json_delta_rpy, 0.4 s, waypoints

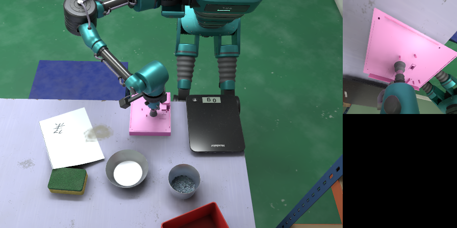R 415 -231 770, 0 0 -100, -78 -62 0, 0. Camera 1061 -220 1672, -58 4 -81, 1 100 4

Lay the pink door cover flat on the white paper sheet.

{"arm": {"position": {"x": 1.7, "y": -7.8, "z": 30.9}}}
